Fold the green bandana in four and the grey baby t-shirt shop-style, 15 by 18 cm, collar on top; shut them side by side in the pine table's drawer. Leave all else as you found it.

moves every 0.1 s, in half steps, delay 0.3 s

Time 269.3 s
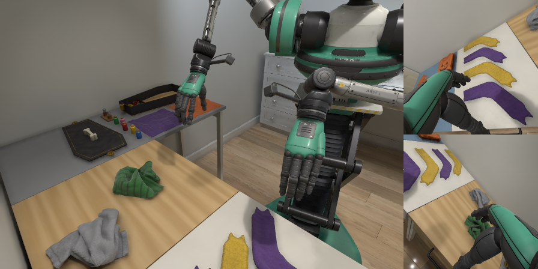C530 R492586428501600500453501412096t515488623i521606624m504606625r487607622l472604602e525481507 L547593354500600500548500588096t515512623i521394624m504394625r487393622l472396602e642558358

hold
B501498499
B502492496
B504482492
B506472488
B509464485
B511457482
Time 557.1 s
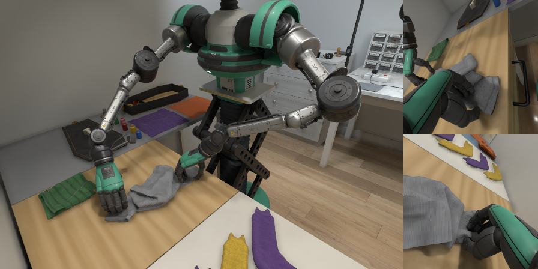C530 R429641382502600496547496412017t517536621i521566624m504569624r487569622l473571609e443554471 L483641413496600500598504481032t515475624i521429625m504428625r488428622l472426609e583560385

Rt499492502i500503501m500502501r500504500l500504500 Lt501488498i500507498m500504499
Rt499492501i500503500r500505500l500505500 Lt501484496i500510497m500505499l501503500
Rt500493501i500503500 Lt501492499i500506499r500502500l501503500
Rt500494500 Lt500500501i500501500r500502500
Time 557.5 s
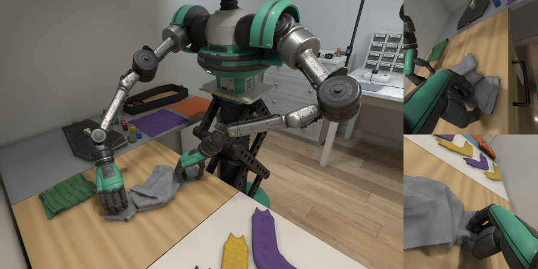C530 R429641383502600496547496412021t516531623i521566625m504568625r487566622l472567610e442554471 L483641413496600500598504481033t515476624i521428626m504428625r488431622l472429609e583560385

Rt500501500i500499500r500495500l500495500 Lt500498500i500503500m500502500r500503500l500503500
Rt501508499i500496500m500498500r500494500l500494500 Lm500503500r500503500l500503500
R500502500t501515497i500493499m500496499 Lt500499500m500502501
Rt501517496i500493498m500496499 Lt500503501i500500501r500502500l500502500
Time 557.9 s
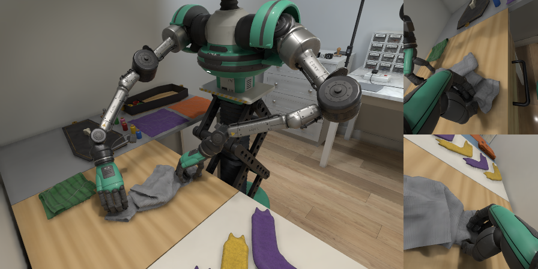C530 R429641383502600496547496412029t515525624i521570625m504569625r487570622l472572610e442553471 L483641413496600500598504481015t516464622i521436624m504432624r488434622l473432609e583560385

Ri500493498m500496499r500498500l500498500 Lt500499500i500502500m500502500r500502500l500502500
Rt501507498m500497499r500498500l500498500 Lt500497499i500503500
Ri500497500m500497500r500497500l500497500 Lt500492498i500505499m500503500r500502500l500502500
Rt500503499i500497500m500497500 Lt501492498i500505499m500503500
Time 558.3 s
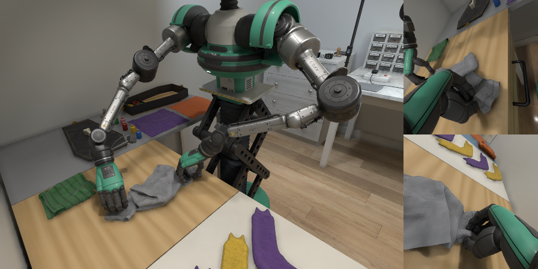C530 R429641383502600496547496412012t516538621i521563624m504566624r487565622l472566610e442554471 L483641413496600500598504481012t516463622i521437624m504435624r488437622l473436609e583560385

Rt500503499r500498500l500498500 Lt501493498i500505499m500503500r500502500l500502500
Rt500504499i500496499m500497500r500498500l500498500 Lt500495498i500504499m500503499r500502500l500502500
Rt500505499i500496499r500497500l500498500 Lt500495499i500505499r500502500l500502500
Lm500502500
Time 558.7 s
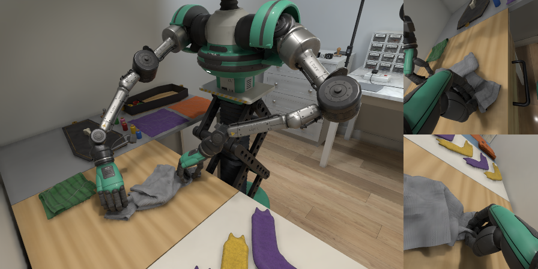C530 R429641383502600496547496412003t516543620i521560624m504563624r487562622l472563610e442554471 L483641413496600500598504481003t516458621i521441624m504438624r488440622l473438609e583560385

Rt500506498i499495499m500497499l500498500 Lt501495498m500502500r500502500l500501500
Ri499494499r500498500 Lt500495498l500502500
Lt500498499m500501500r500502500
Rt500505498l500499500 Lt500500501i499503499
Rt500504499i500496499m500498500 Lt500501501i500502500m500500501
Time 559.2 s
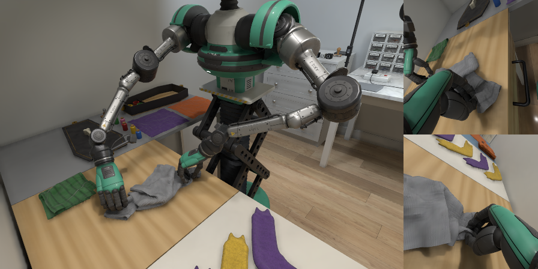C530 R429641383502600496547496412002t516543621i521560624m504560624r487558622l472560610e442554471 L483641413496600500598504481000t516456621i521441624m504441624r488443622l472441609e583560385

Rt500503500 Lt500502501m500499501
Rt500502500i500497499r500499500l501499500 Lt500503501i500501500r500501500l500501500
Rt499500500
Ri500498500r500498500l500498500 Lt500503501l500501500
Rt499498501i500499500m500499500 Li500500501
Rt500498501 Lt500503501
Rt500497501 Li500499501
Li500499500r500501500l500501500
Ri500501500
Rt500499500
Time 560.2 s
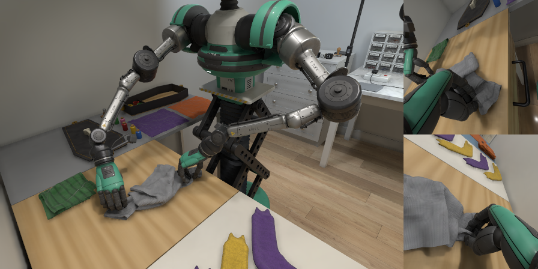C530 R429641383502600496547495412005t516539623i521559625m504559625r487555622l472557610e442554471 L483641413496600500598504481006t516463624i521443625m504441624r488445622l472443609e583560385

Rt500502500i500499500 Lt500498499i500501500m500501500
Rt500508498i500496499m500498500 Lt500492498i500504499m500502500
Rt501513495i500493498m500497499 Lt501487495i500507498m500503499
Rt501513495i500493498m500496499r500499500l500499500 Lt501487495m500503499
Li499507498m500503499
hold
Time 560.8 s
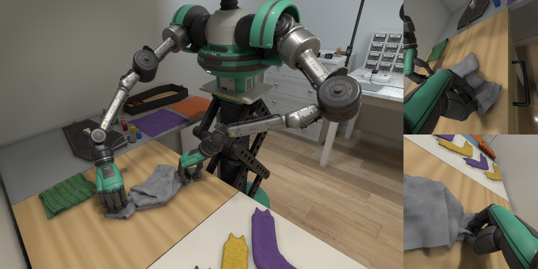C530 R429641383502600496547495412003t516541623i521558625m504558625r487555622l472557610e442554471 L483641413496600500598504481001t515459623i521443625m504442624r488446622l472444609e583560385

Ri500493498 Lr500501500
Lt502489496l500501500
Rt501513495 Li500508497
Ri499493497
Rr500499499 Lm500501500
Rm500496498
hold
Lr500501500
R500500500m501496499 L503504500
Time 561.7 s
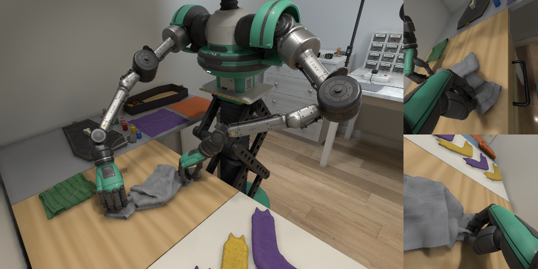C530 R429641383502600496547496412002t515541623i521558625m504558624r487554621l472556610e442554471 L483641413496600501598504481000t515457622i521443625m504445624r488447622l472445609e583560385

R500498500 L503502500m500501500
R500494500500502500500 L501498499
R500488500e476482513 L500492500500500500500
R500482500497504500500e468480516 L500484500l500501500
R500478500e469478517 L500478500
R500472500497504500500e473474516 L500472500501500501500
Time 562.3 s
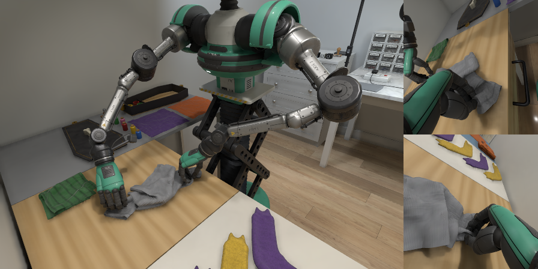C530 R429641383502600496546496412002t516541623i521558625m504558625r487554621l472556610e441553471 L483640413496600501598504481000t515457622i521443625m504445624r488448622l472445609e583560385

R501472501499504499500 L500472500
R500466503497504497500 L500468497500500503500
R500466503494506497500 L500466497500498506500
R497460506494510497500 L500460497501496507500
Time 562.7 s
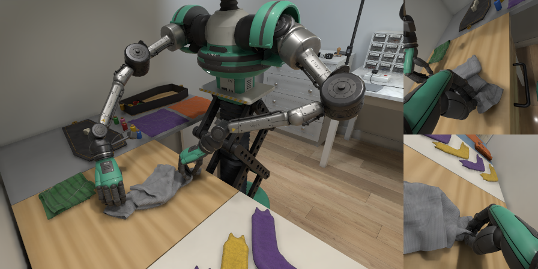C530 R429636383502600495544494410002t515541623i521558625m504558625r487554621l472556610e435548474 L483636413496600501598505481000t515457622i521443625m504445624r488448622l472446609e584558384

R499456507494510497500 L501454496501496507500
R496450507494510497500 L504450493501498507500
R494448509494510497500 L503448492501498507500
R493444510494510497500 L501446490501498507500
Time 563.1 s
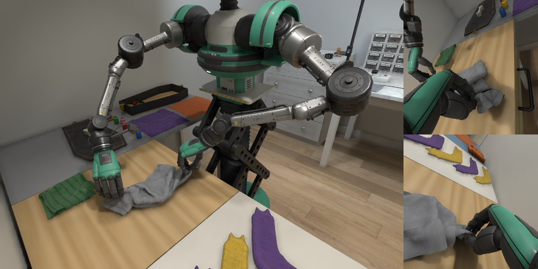C530 R429629383503600491539491409002t515541623i521558625m504558625r487553621l472556610e429541478 L483629412492600501598508483000t515457622i521443625m504445624r488448622l472446609e587555384

R494442511494510497500 L503444489501496507500
R494442511494510497500 L503442489501496507500m500502499
R494442511494510497500 L504442490501498507500
R494442511494510497500 L503442489501498507500
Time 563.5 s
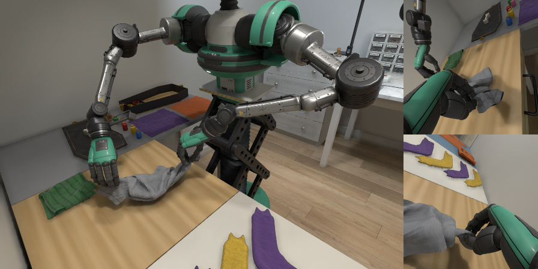C530 R428618385504599487533486407002t515541623i521558625m504558625r487553621l472556610e424532483 L484618410487599502598513484000t515457622i521443625m504445624r488448622l472446609e591550384

R494442511492508497500 L506442486501498510500
R494440511489508497500 L506442486501498510500
R493438513489508497500 L506440483500498511500
R493436516490510499500 L507438482501498510500
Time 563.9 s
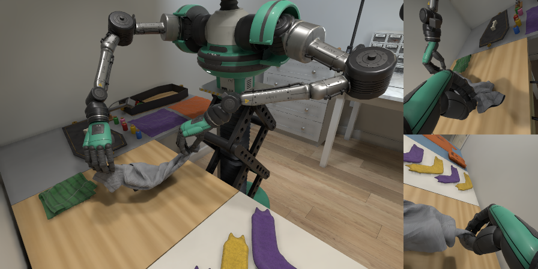C530 R426607387505598482526482405002t515541623i521558625m504558625r487553621l472556610e421521489 L484606408482598503597519487000t515457622i521443625m504446624r488448622l472446609e596544384

R493436516490510499500 L508436480503498511500
R496436516489508497500 L508436480503498511500
R494436517489508497500 L506436480500498511500t502489496
R493436516490508499500 L506436483500498511500i499509497
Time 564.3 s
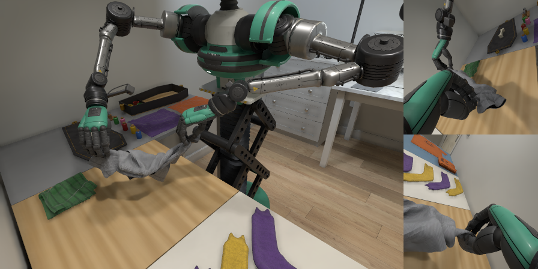C530 R425594389505597474519474405002t515541623i521558625m504558625r487553621l472556610e418513496 L485594405474597503596526488000t515457622i521443625m504446624r488448622l472446609e601537386

R494434514492508497500 L506434483501498510500
R497434514490508496500 L506434483501498510500
R497436514489508497500 L504436484501500510500
R496438513489508500500 L503436486501500513500
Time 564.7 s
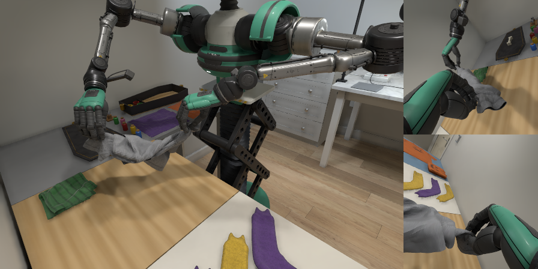C530 R424581392504594467513467407002t515541623i521558625m504558625r487553621l472556610e417506504 L486581401467594503594533490000t515457622i521442625m504446624r488448622l472446609e607531390

R496436513489508500500 L501436487503498511500
R497434511490508499500 L503436489501498510500
R499436513490508499500 L503436489501498510500
R499436513490506499500 L501438490500498511500
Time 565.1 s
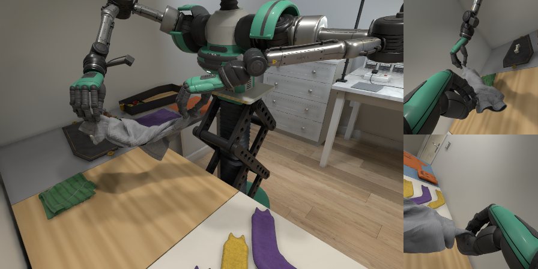C530 R423568395503591459508459409002t515542623i521558625m504558625r487553621l472556610e418499511 L487568398460591504591541491000t515456622i521442625m504446624r488448622l472446609e611527393

R499436513489506500500 L500438489500498511500t502489496
R499440510490506501500 L500440492501498510500
R500448508492506500500 L500446492501498510500
R500458506493506499500 L500458494501498507500i500510497r500501500e503504503
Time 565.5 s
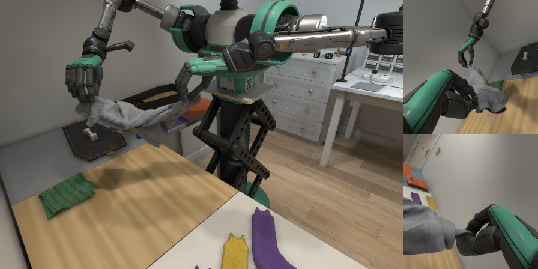C530 R422555397502588453503453412001t515542623i521558625m504558625r487553621l472556610e420493518 L487555395453588504588547492000t515456622i521442625m504446624r488448622l472446609e614524396

R501470504 L500470494500498506500
R500482503497502500500 L500484497
Lt501489495i499511496l500501500
hold
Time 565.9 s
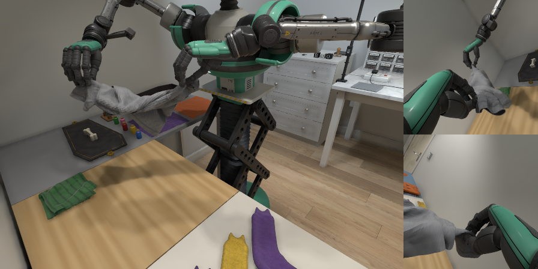C530 R422546398499585448499448415001t515542623i521558625m504558625r487553621l472556610e422489523 L486545394448585504585552494000t515456623i521442626m504445624r488448622l472446609e615523398

hold
Lm501502499
hold
L500498500
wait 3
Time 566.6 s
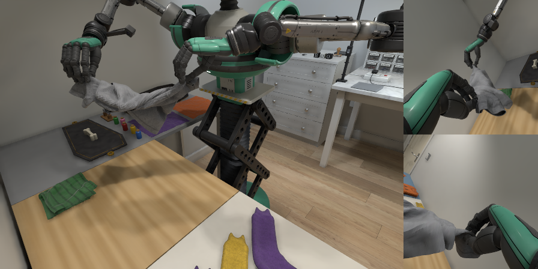C530 R422544398499585447499447415001t515542623i521558625m504558625r487553621l472556610e423488524 L486544394447585503585553494000t515456622i521443626m504446624r488449622l472447609e615523398

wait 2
R497504503 L496498499
R494508503 L489494497500498500500
R492514506 L479490493501496501500
R489520509503500500500 L473486490500496503500
R487526510 L466484489500496503500
R484528510 L463482489500494503500
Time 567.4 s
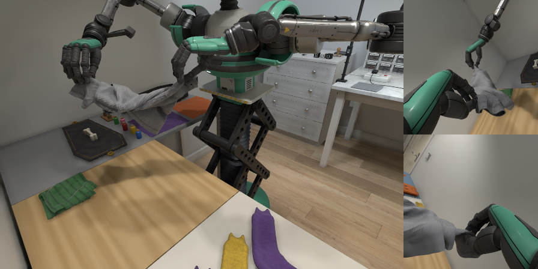C530 R422545399499585447499447415001t515542623i521558625m504558625r487553621l472556610e422489524 L485543393447585503585553495000t515456622i521443626m504446624r488449622l472447609e614524397

R486530509503500500500 L462484487499492501500
R487530510 L460484486499492501500
R489530509 L459484487500494503500
R490530507 L460484486500494503500
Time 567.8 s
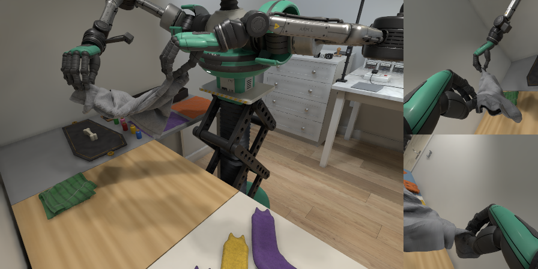C530 R419550401499586448499448414001t515542623i521558625m504558625r487553621l472556610e420492525 L478540391446584502584554498000t515456622i521443626m504446624r488449622l472447609e608527391

R492530506 L462488487500494503500
R493530504503502500500 L460488489500494503500
R496532504 L459490487499494501500
R497532503500502500500e493516496 L459490487499492501500
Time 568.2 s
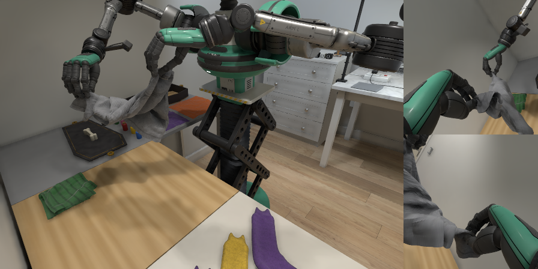C530 R417557402499586449499449414001t515542623i521558625m504558625r487553621l472556610e418496526 L470537388445583499583555502000t515456622i521443626m504446624r488449622l472447609e600530385

R499532501497502500500 L459490487499492501500
R496530501497504500500 L458490489499494501500
R497532503 L458490489499494501500
R497532503497502500500 L458492489500492503500
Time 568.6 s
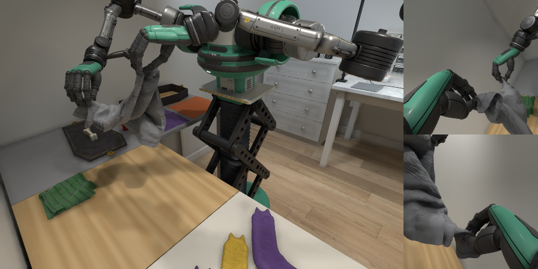C530 R416563403498586450498450414001t515542623i521558625m504558625r487553621l472556610e416500525 L462536385444583496583556505000t515456622i521443626m504446624r488449622l472447609e591533380

R499532501497502500500 L458492489500492503500
R499532501497504500500 L459494490500494500500
R499530501 L462494490500494500500e460498492
R499526501499502501500 L467496490
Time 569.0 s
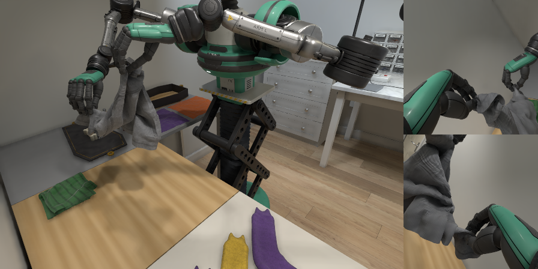C530 R415569403498586448496448415001t515542623i521558625m504558625r487553621l472556610e414505525 L453534383443582494582557509000t515456622i521443626m504446624r488449622l472447609e581535377

R500518500 L476496493499496501500
R501514501 L483500497499496501500
L490498499
hold
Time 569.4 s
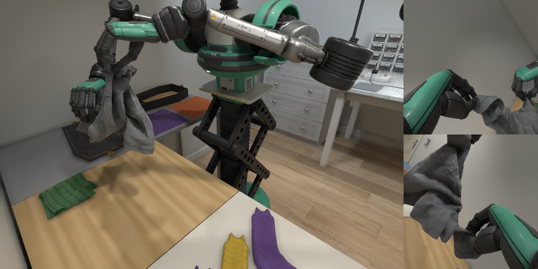C530 R415575403496585448495447415001t515542623i521558625m504558625r487553621l472556610e413510525 L445533381444582492582557512000t515456622i521443626m504446624r488449622l472447609e572535375

hold
hold
hold
hold
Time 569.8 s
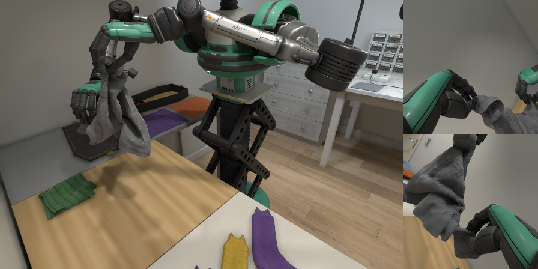C530 R415577403496585447495447415001t515542623i521558625m504558625r487553621l472556610e412511525 L443533380444582491581557513000t515456622i521443626m504446624r488449622l472447609e570536375

hold
Rt502511496
Rt501505498i500496499m500498499r500503501l500502500
Rt500496501i500501500m500501500r500506501l500506500
Rt500491502i500503501m500503500r500508500l500506500
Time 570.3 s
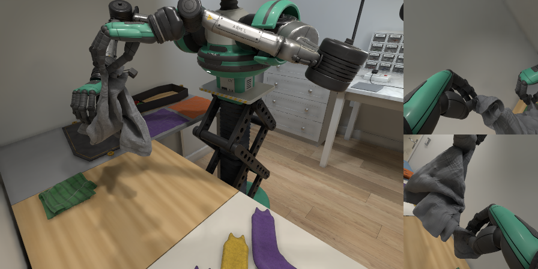C530 R415577403496585448495447415001t515542623i521558625m504558625r487553621l472556610e412511525 L443533380443582491581557513000t515456622i521443626m504446624r488449622l472447609e570536375

Rt500491502l500506500
hold
hold
hold
Rt500498500i500503500m500503500r500502500l501502500
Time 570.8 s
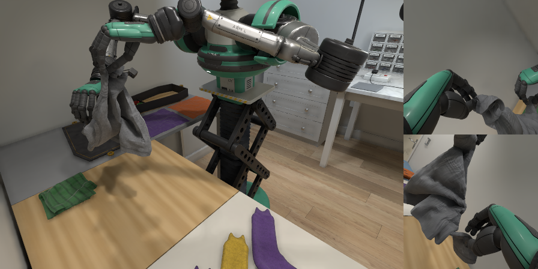C530 R415577403496585448495447415011t515534624i521560626m504561625r487561621l472562610e412511525 L444533380443582491581557513000t515456622i521443626m504446624r488449622l472447609e570536375

Rt500493500i500507500m500507500r500507500l501507500
hold
hold
hold
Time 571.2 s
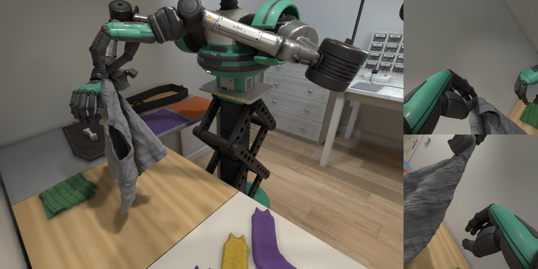C530 R415577403496585448495447415015t515532625i521562626m504562625r487562621l472565610e412511525 L444533380443582491581557513000t515456622i521443626m504446624r488449622l472447609e570536375

hold
hold
hold
hold
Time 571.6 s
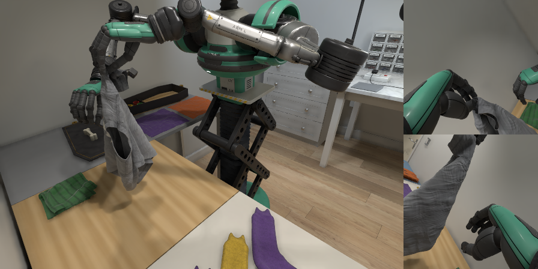C530 R415577403496585448495447415028t515525625i521568626m504568625r487569621l473571610e412511525 L444533380443582491581557513000t515456622i521443626m504446624r488449622l472447609e570536375

hold
hold
hold
R500496506t500497500i500503500m500503500r500502500l500502500
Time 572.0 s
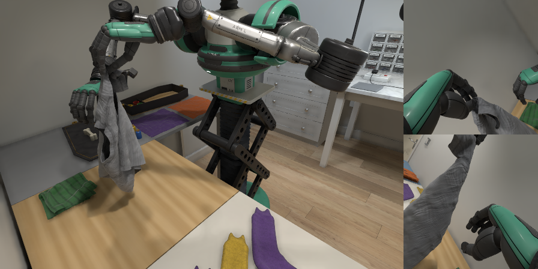C530 R415577403496585448495447415028t515525625i521568626m504568625r487569621l473571610e412511525 L444533380443582491581557513000t515456622i521443626m504446624r488449622l472447609e570536375

R499490513497500500500r500503500l500503500
R496484521
R495482531494502500500
R493486538494502500500t500496500i500504500m500503500r500503500l500503500
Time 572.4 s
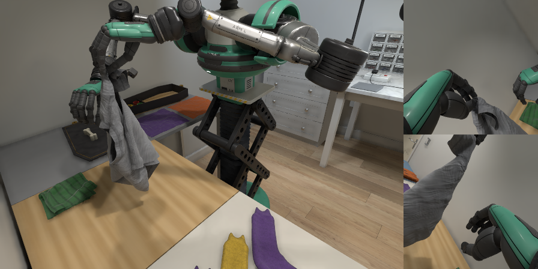C530 R415576403496585448495447415029t515525625i521568626m504569625r487569621l473571610e412511525 L444533380443582491581557513000t515456622i521443626m504446624r488449622l472447609e570536375

R496492544493504501500
R496496547492506500500
R497502548490508501500
R497506548489510500500
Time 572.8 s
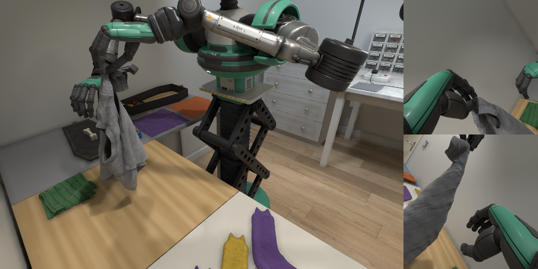C530 R414573409496583445494445417035t515522625i521572626m504572625r487572621l473574610e412512533 L444533380443582491581557513000t515456622i521443626m504446624r488449622l472447609e570536375

R500510548489510503500e510550564 Le500502500
R500514545490508501500
R500516542492508500500
R500514531493506501500
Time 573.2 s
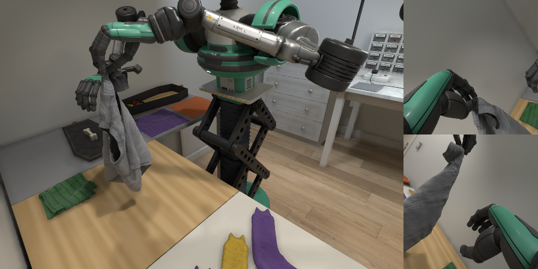C530 R413573418492579440490439421040t514519625i521574626m504574625r487574622l473576610e413518544 L444533380443582491581557513000t515456622i521443626m504446624r488449622l472447609e570536375

R502512521496504501500
R501506510
R501502504
hold
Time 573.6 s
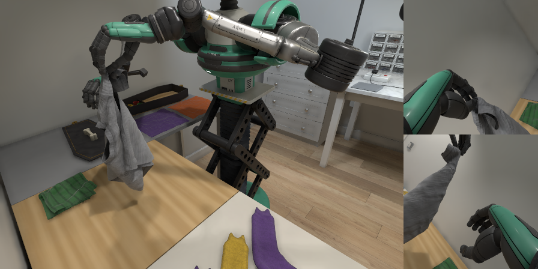C530 R413576426487575435486434426040t514519625i521574626m504574625r487574622l473576610e416526554 L443533380443582491581557513000t515456622i521443626m504446624r488449622l472447609e570536375

hold
hold
hold
hold
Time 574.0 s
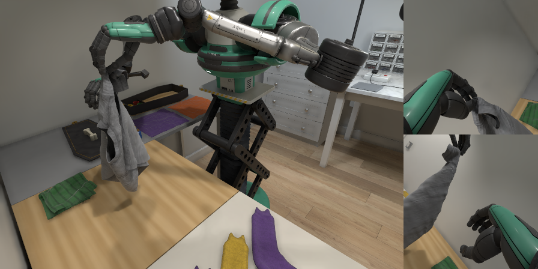C530 R413577428487575435486433427040t514519625i521574626m504574625r487574622l473576610e417527556 L444533380443582491581557513000t515456622i521443626m504446624r488449622l472447609e570536375

hold
hold
hold
hold
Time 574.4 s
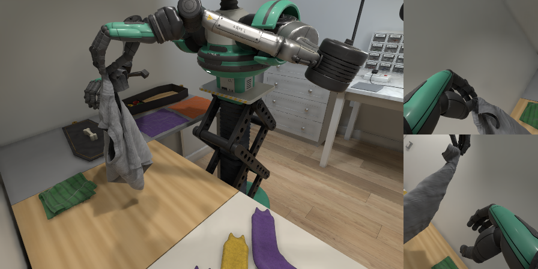C530 R413577428487575435486433427040t514519625i521574626m504574625r487574622l473576610e417527556 L444533380443582491581557513000t515456622i521443626m504446624r488449622l472447609e570536375

hold
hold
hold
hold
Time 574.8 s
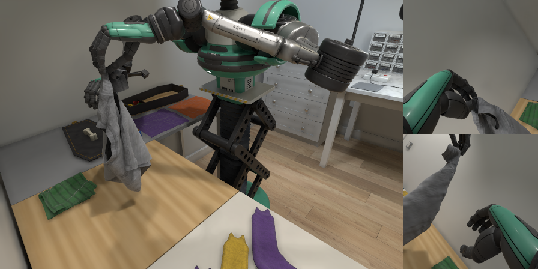C530 R413577428487575435486433427040t514519625i521574626m504574625r487574622l473576610e417527556 L444533380443582491581557513000t515456622i521443626m504446624r488449622l472447609e570536375

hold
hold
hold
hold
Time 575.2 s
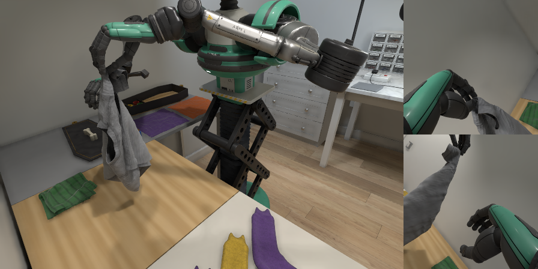C530 R413577428487575435486433427040t514519625i521574626m504574625r487574622l473576610e417527556 L444533380443582491581557513000t515456622i521443626m504446624r488449622l472447609e570536375

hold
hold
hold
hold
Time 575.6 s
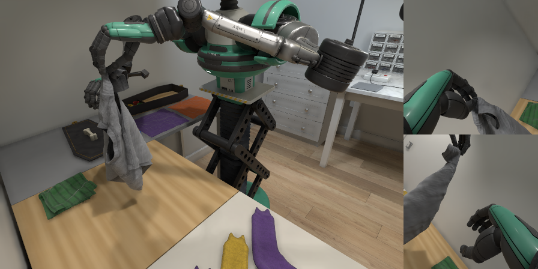C530 R413577428487575435486433427040t514519625i521574626m504574625r487574622l473576610e417527556 L444533380443582491581557513000t515456622i521443626m504446624r488449622l472447609e570536375

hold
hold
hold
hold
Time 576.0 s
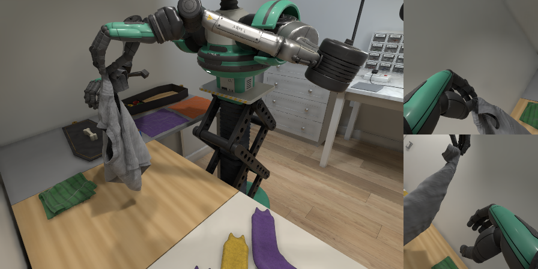C530 R413577428487575435486433427040t514519625i521574626m504574625r487574622l473576610e417527556 L444533380443582491581557513000t515456622i521443626m504446624r488449622l472447609e570536375

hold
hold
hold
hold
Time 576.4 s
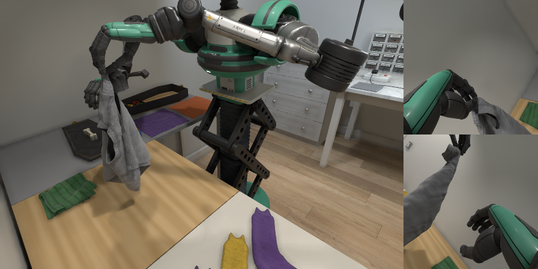C530 R413577428487575435486433427040t514519625i521574626m504574625r487574622l473576610e417527556 L444533380443582491581557513000t515456622i521443626m504446624r488449622l472447609e570536375

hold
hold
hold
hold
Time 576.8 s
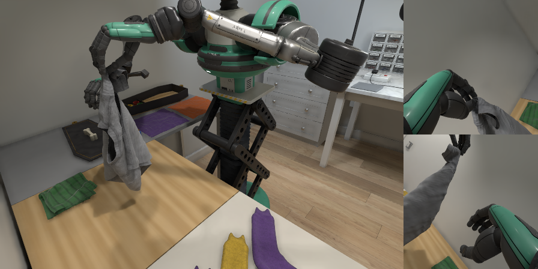C530 R413577428487575435486433427040t514519625i521574626m504574625r487574622l473576610e417527556 L444533380443582491581557513000t515456622i521443626m504446624r488449622l472447609e570536375

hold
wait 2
R501502501497502494500t501498500i500502500m500503500r500502500l500503500 L503500503501506499500
R501504504496504490500 L504500504500512497500
R501506507493508484500 L506498506499520496500
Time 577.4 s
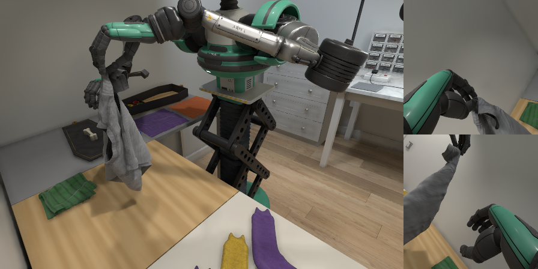C530 R413577428487575435486433427040t514519625i521574626m504574625r487574622l473576610e417527556 L444533380443582491581557513000t515456622i521443626m504446624r488449622l472447609e570536375

R501506507490512479500 L504498507499528496500
R504510510487514473500 L506498508499536496500
R506512508486516469500 L507498510500540494500
R507514510486518466500 L509498511499540493500
